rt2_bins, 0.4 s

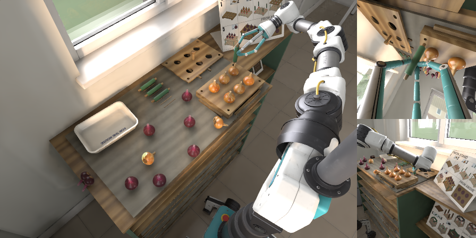R 425 -659 141, 44 72 -54, -85 52 -1, 14, tips 0 -23 200, 5 6 199, -7 6 199. Base. Camera 136 308 969, 32 -46 -83, -83 -56 -1

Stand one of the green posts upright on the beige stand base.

0 127 125 122 127 121 128 255 128 128 128 128 128 128 128 128 128 128 128 128
